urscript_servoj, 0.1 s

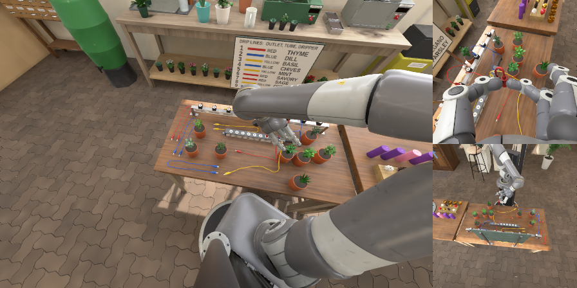R joints 23 23 83 127 140 -98 84, 465 172 348, 55 -46 -69, -72 -68 -13, 6, tips 0 -17 158, 30 94 176, 0 13 161, -30 95 176. Torso joints 746. Base. Head 35 61. Camera -6 195 858, 40 28 -87, 57 -82 0
servoj([0.4072, 0.4058, 1.4517, 2.2206, 2.4500, -1.7091, 1.4658])
rq_move(245)
set_thumb([0.000, -0.017, 0.158])
set_index([0.030, 0.094, 0.176])
set_middle([0.000, 0.013, 0.161])
set_ring([-0.030, 0.095, 0.176])
set_torso([0.746])
set_base([0.000, 0.000, 0.0000])
set_head([0.6124, 1.0613])

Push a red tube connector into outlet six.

servoj([0.2283, 0.5058, 1.2561, 2.1563, 2.4274, -1.7954, 1.5646])
rq_move(255)
set_thumb([0.000, -0.003, 0.148])
set_middle([0.000, -0.009, 0.147])
set_ring([-0.030, 0.094, 0.176])
set_torso([0.745])
set_base([0.000, 0.000, 0.0004])
